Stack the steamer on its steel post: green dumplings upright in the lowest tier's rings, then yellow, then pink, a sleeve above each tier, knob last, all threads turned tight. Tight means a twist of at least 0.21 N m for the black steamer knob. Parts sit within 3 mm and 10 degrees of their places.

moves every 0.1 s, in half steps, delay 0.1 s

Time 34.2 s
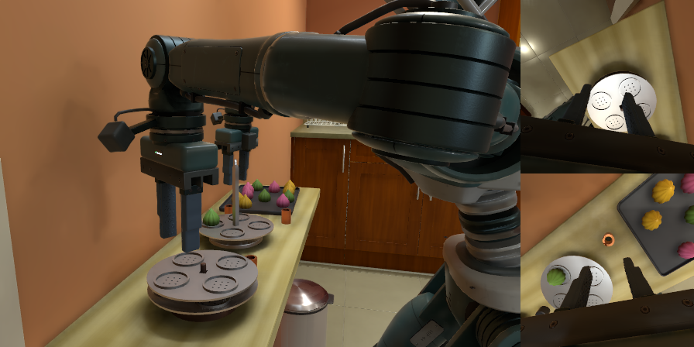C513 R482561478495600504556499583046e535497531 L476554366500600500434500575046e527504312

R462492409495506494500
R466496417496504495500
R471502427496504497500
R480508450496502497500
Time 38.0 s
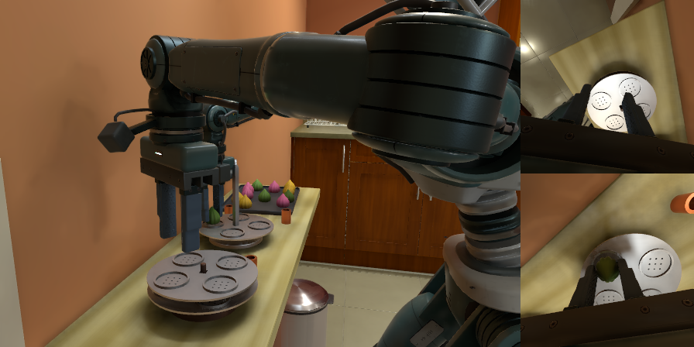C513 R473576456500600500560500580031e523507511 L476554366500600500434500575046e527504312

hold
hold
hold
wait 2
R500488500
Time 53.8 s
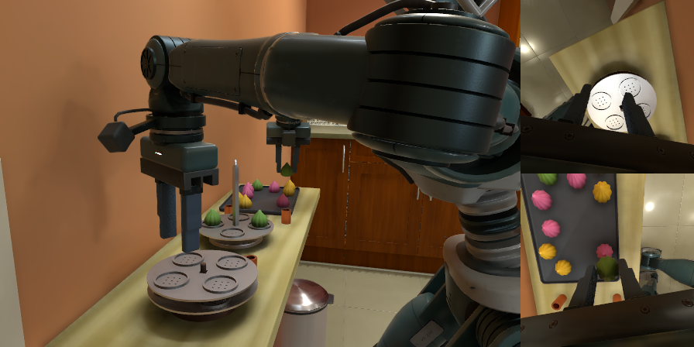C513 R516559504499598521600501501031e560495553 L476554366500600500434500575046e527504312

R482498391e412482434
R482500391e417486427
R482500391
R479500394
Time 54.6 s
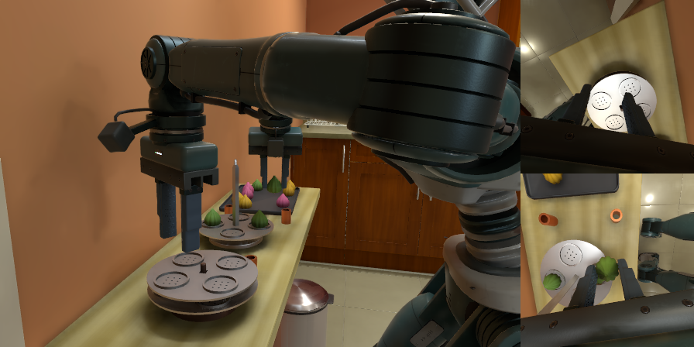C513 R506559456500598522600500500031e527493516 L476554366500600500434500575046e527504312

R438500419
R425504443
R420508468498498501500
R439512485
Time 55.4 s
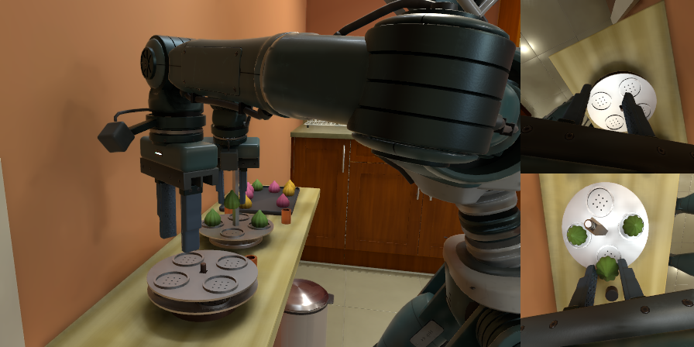C513 R486562442499598521600501501031e521498496 L476554366500600500434500575046e527504312

hold
hold
hold
R500508500
R502518499
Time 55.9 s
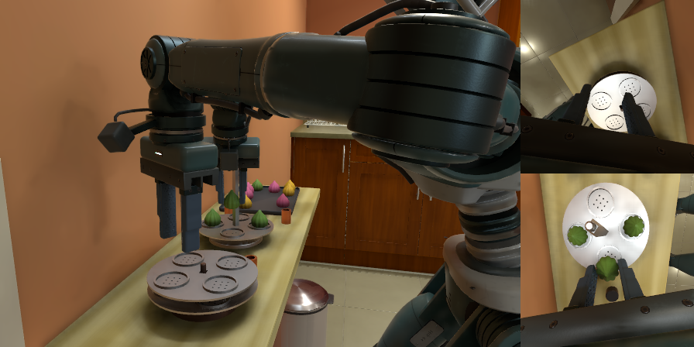C513 R485562442499598521600501501031e521498496 L476554366500600500434500575046e527504312

R502536499
R500548500
R500548500
R500540500
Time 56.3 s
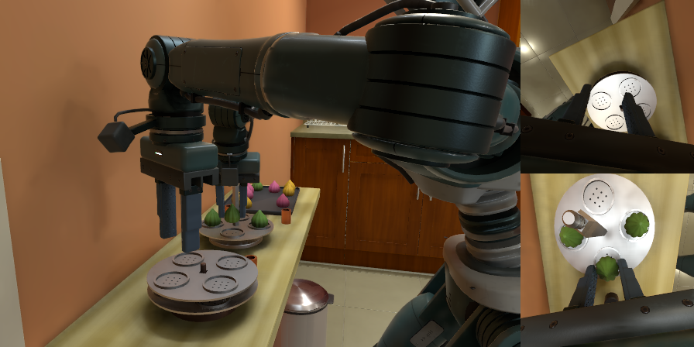C513 R486571442499598521600501501031e520502496 L476554366500600500434500575046e527504312

R500528500
R500514500500502500515
hold
R500500500500500500500
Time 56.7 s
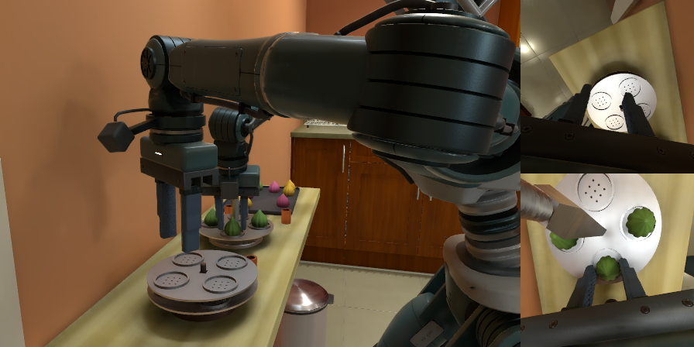C513 R486576442499598521600501500039e520505496 L476554366500600500434500575046e527504312

R500500500
hold
hold
R500488500
R500470500
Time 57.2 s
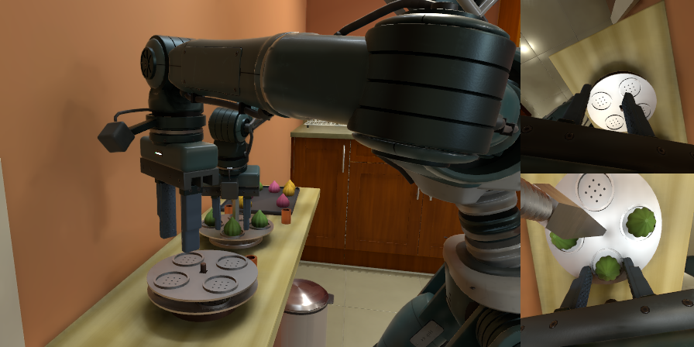C513 R486575442499598521600501501046e520505496 L476554366500600500434500575046e527504312

R501444502e505466506
R502422504e508454507
R502408508499498498500e512448512
R502400517497498499500
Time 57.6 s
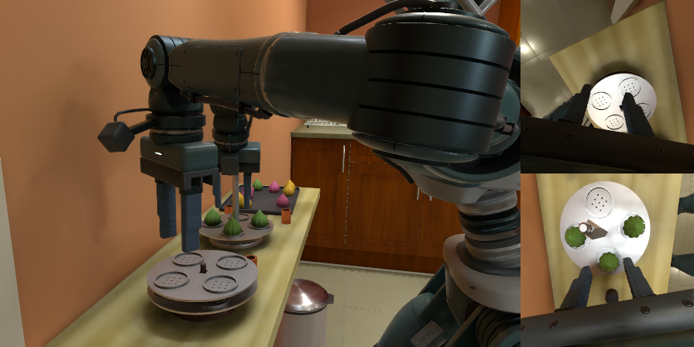C513 R486559443499598521600501501046e522495497 L476554366500600500434500575046e527504312

R502402532497498499500
R504412549497496499500
R506434571496496500500
R507458588496496500500
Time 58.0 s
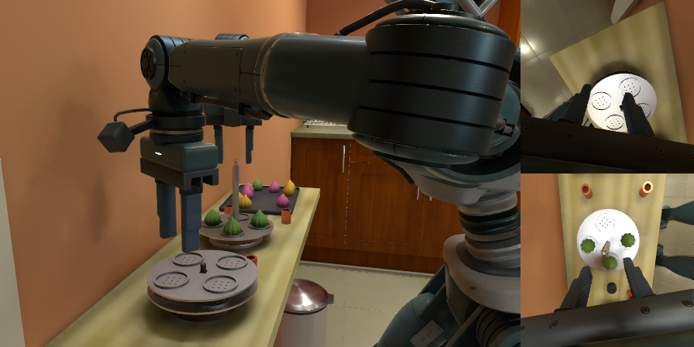C513 R487541451499598518600501503046e525488504 L476554366500600500434500575046e527505312

R508480598496496500500
R510498602496494500500
R510506602496494500500
R508508603495496498500
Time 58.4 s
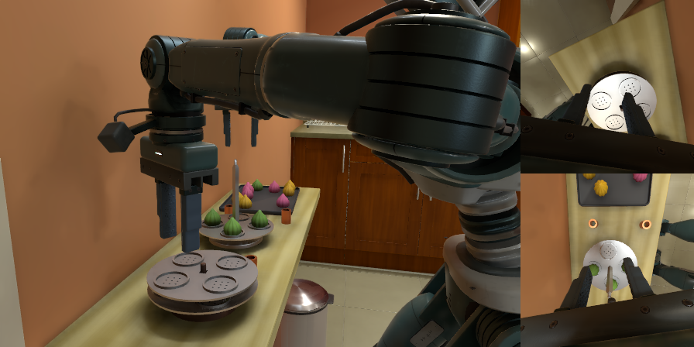C513 R489538476498599514600501508046e536488528 L476554366500600500434500575046e527505312

R509508605495496498500
R510508602497494499500e555512567
R510508602497494499500e556510559
R508506603496496500500
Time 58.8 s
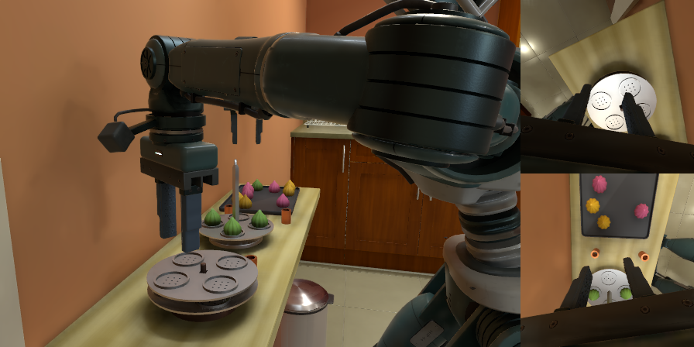C513 R491539496498599511599501511046e545490541 L476554366500600500434500575046e527505312

R508508603495496498500
R509508605495494498500
R510506602496494500500
R510508602496496500500
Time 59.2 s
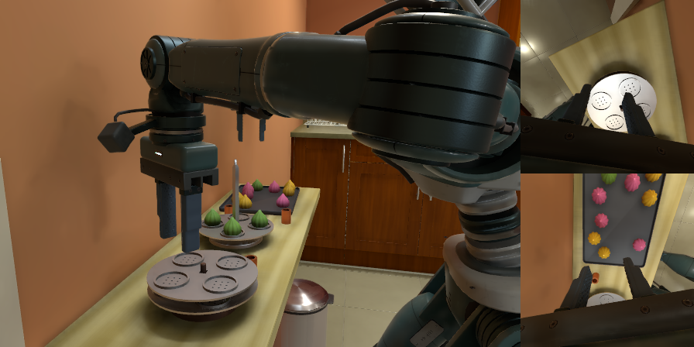C513 R493541519498600506599501515046e557495552 L476554366500600500434500575046e527504312

R510512602495496498500
R509518600495496498500
R510534593496496500500e533514517
R509556582497496499500
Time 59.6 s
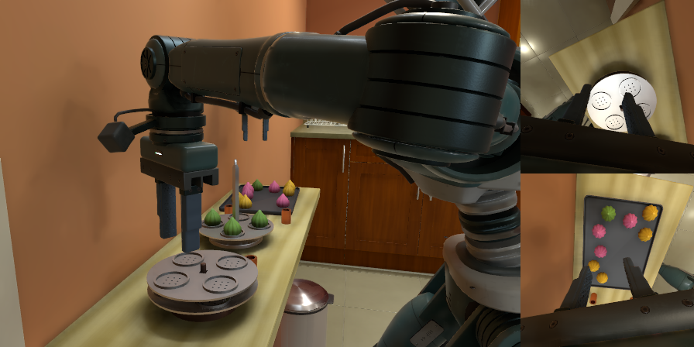C513 R495544542499600502598501518046e567500558 L476554366500600500434500575046e527504312

R504576563498496501500
R502590546498496501500
R502590528
R500582513500500500500
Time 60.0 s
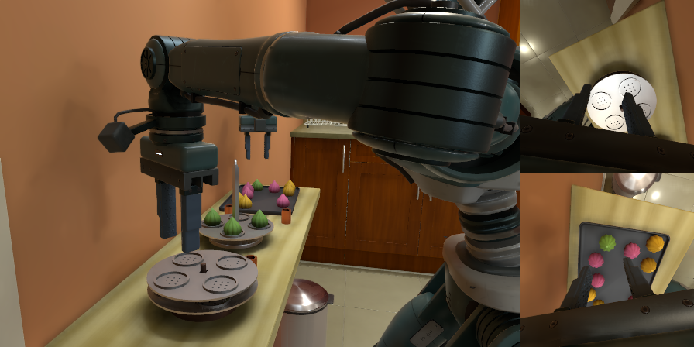C513 R496562555499600500598501521046e571505561 L476554366500600500434500575046e527504312

R501560506
R501536502
R500516500
hold
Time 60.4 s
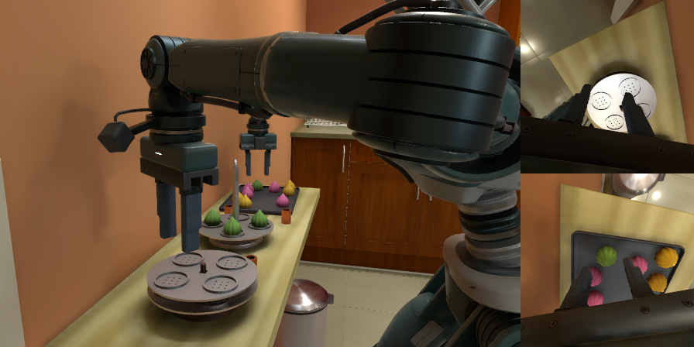C513 R496574556499600500598501521046e571510561 L476554366500600500434500575046e527504312

hold
R500488496
R501476488
R505468464500498500500
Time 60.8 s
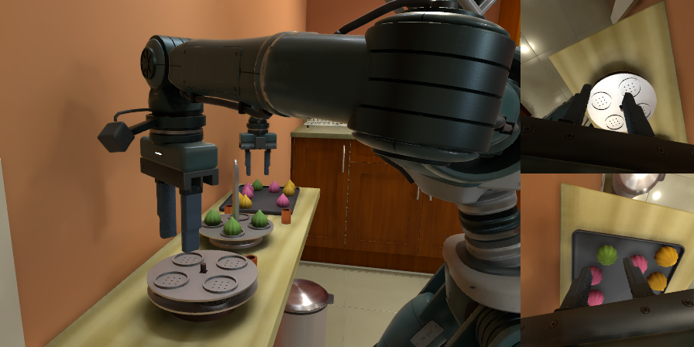C513 R496571555499600500598501521046e572509561 L476554366500600500434500575046e527504312

R508464438500496500500
R510470417500494500500e496480497
R513480404500492500500e488482495
R513488400500488500500
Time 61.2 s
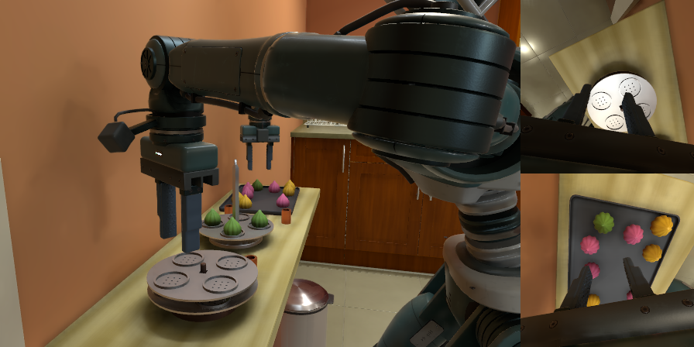C513 R498565538499600500597501526046e571506560 L476554366500600500434500575046e527504312

R512492398499486498500
R511494399499486498500
R512494398500484500500
R514494397500484500500
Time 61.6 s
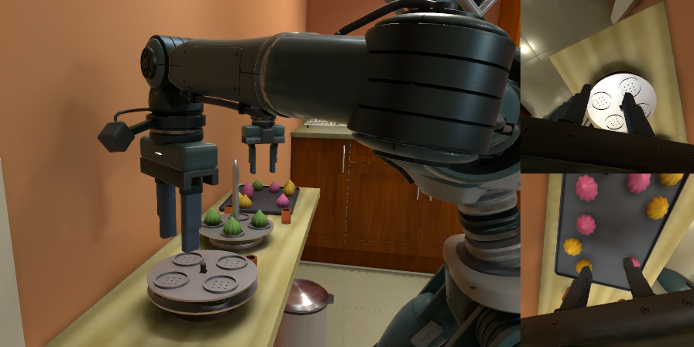C513 R501563515499600500593501537046e564505557 L476554366500600500434500575046e527504312

R512494398500486500500
R512494398500486500500e449486469
R512494398499486498500e447482464
R511494399497486499500
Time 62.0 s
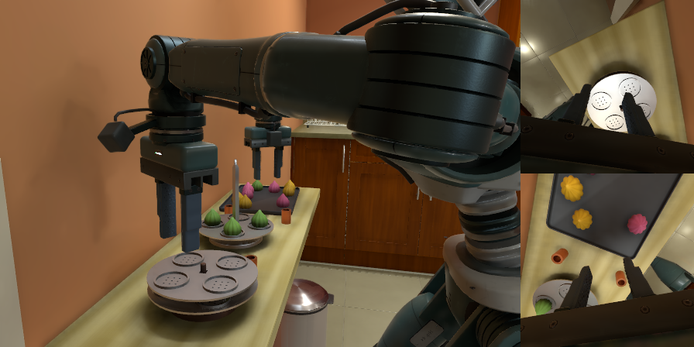C513 R504562495499600500589500546046e555503553 L476554366500600500434500575046e527504312

R507494396498484501500
R503494398500486500500
R497492399500488500500
R487492397500490500500
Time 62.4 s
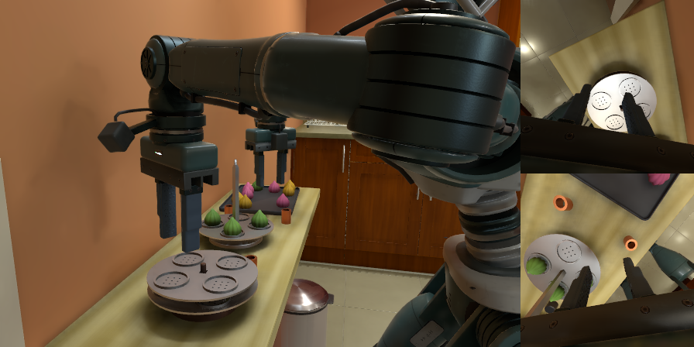C513 R505560469499600500583500556046e538500537 L476554366500600500434500575046e527504312

R478494401500492500500
R459494411498494501500
R440494423
R432498438
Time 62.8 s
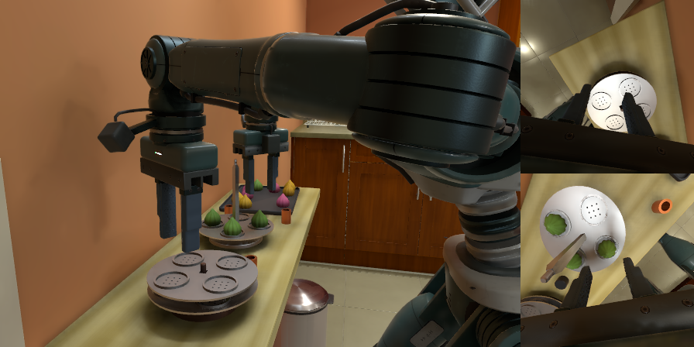C513 R497559449499600500580500560046e527500518 L476554366500600500434500575046e527504312

R435504454
R453510472
R473514486
R487510495
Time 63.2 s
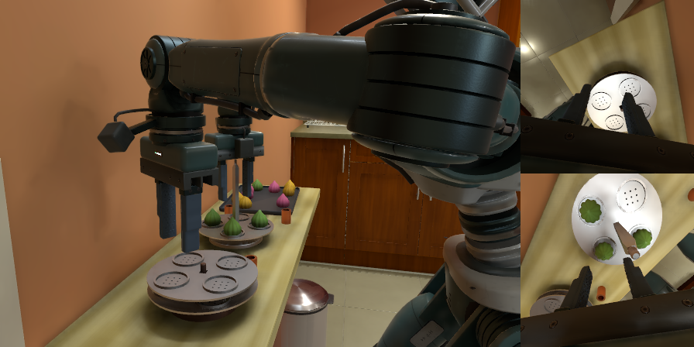C513 R487561442499600500580500560046e523502508 L476554366500600500434500575046e527504312

R496502500500500500500
hold
hold
R500510500
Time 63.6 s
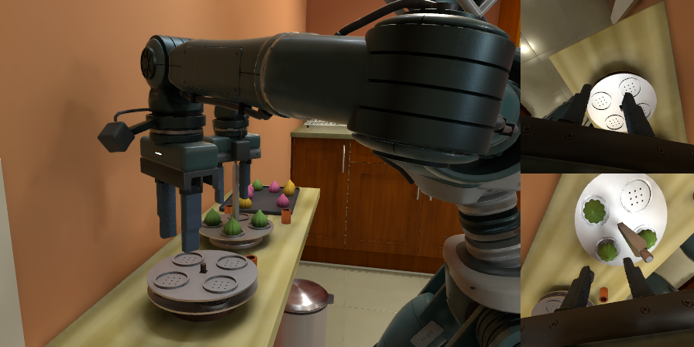C513 R486561441499600500580500560046e522503507 L476554366500600500434500575046e527504312

R500522500e500502500
R500538500
R500552500
R500554500
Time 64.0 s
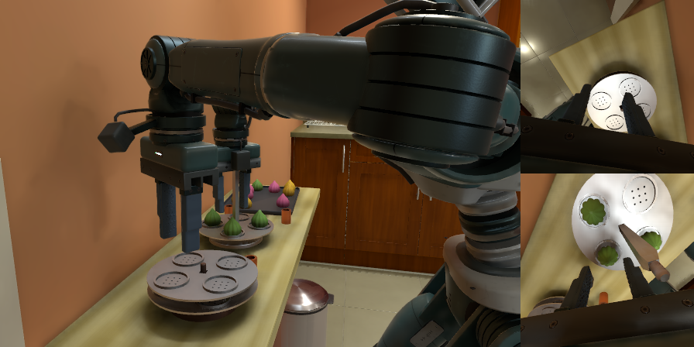C513 R486569441499600500580500560046e522506507 L476554366500600500434500575046e527505312

R500544500
R500528500
R500514500
R500506500
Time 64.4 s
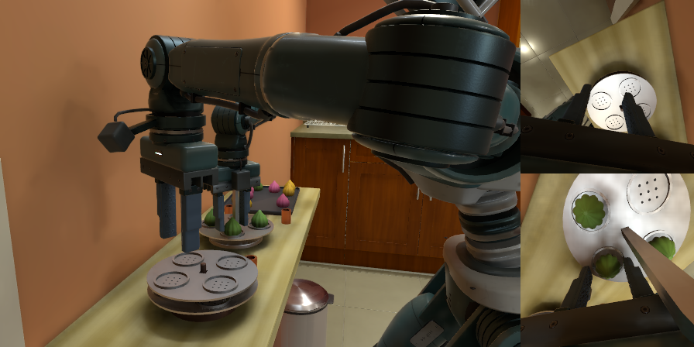C513 R486576441499600500580500560046e522509507 L476554366500600500434500575046e527505312

hold
hold
R500500500500500500488
hold
hold
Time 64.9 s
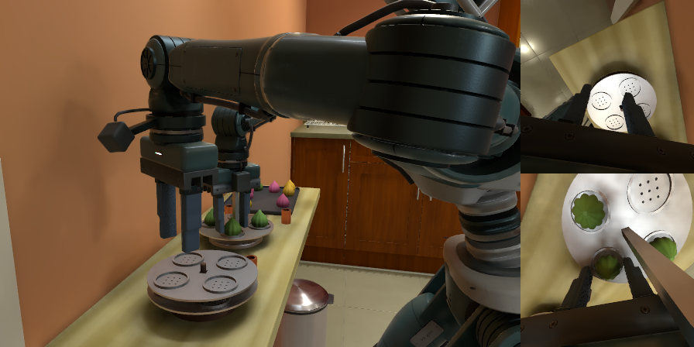C513 R486576441499600500580501560041e522509507 L476554366500600500434500575046e527505312

hold
R500498500500500500495
hold
R500500500
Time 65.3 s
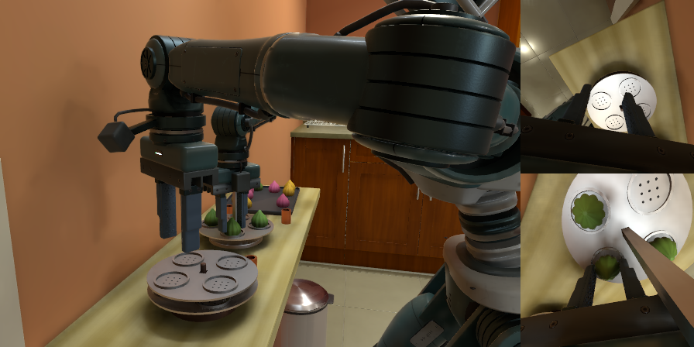C513 R486576441499600500580501560033e522509507 L476554366500600500434500575046e527505312

hold
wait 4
R500496500
R500492500
R499494503
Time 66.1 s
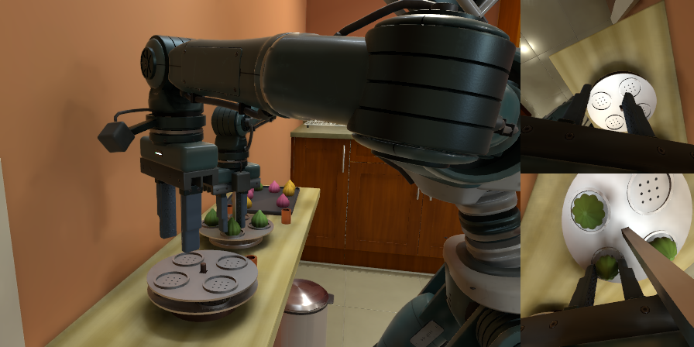C513 R486576441499600500580500560031e522509507 L476554366500600500434500575046e527505312

R500498504
R500504504
R499508503500500500515
R500506500
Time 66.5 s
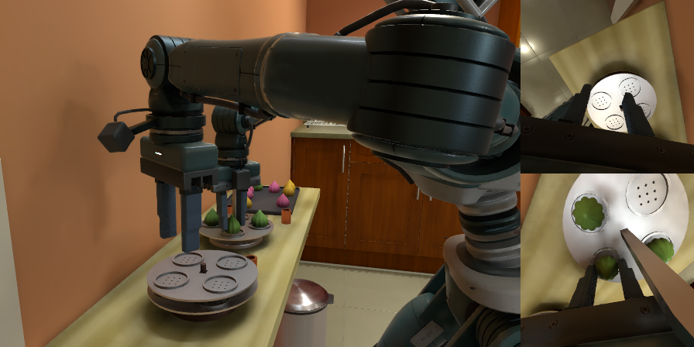C513 R486576442499600500580501560031e522509507 L476554366500600500434500575046e527505312

hold
hold
hold
hold
R500488500
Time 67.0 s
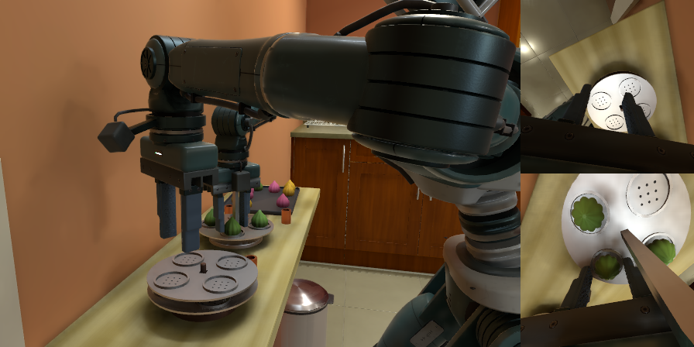C513 R486576442499600500580501560046e522509507 L476554366500600500434500575046e527505312

R500472500
R503446501
R509426505
R529420513500502500500
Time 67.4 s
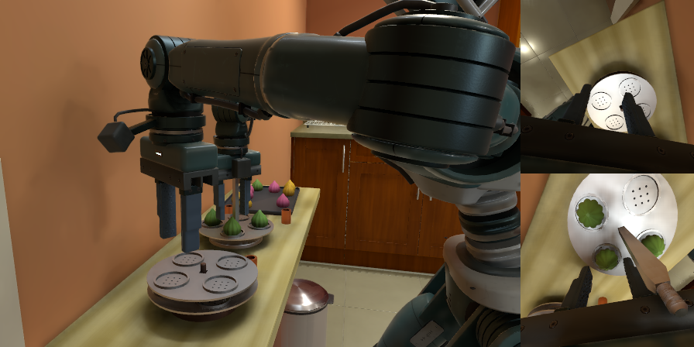C513 R486565442499600500580501560046e523504509 L476554366500600500434500575046e527505312

R552428524500504500500
R571458536500506500500
R583490546500506500500
R576508563499508498500
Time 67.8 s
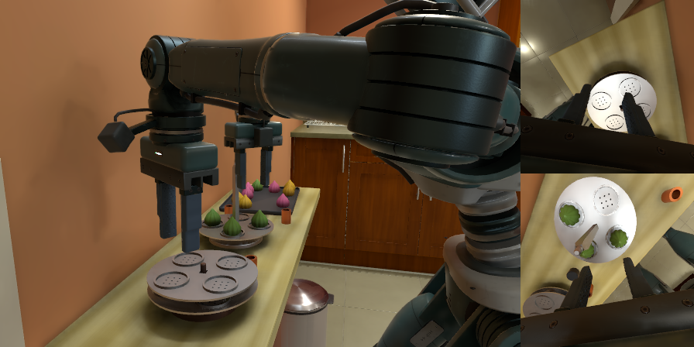C513 R499555448499600500582501557046e526498517 L476554366500600500434500575046e527505312

R560514577499510498500
R540514592502512499500
R521510601502512499500e562506581
R506508604499512498500e568506576
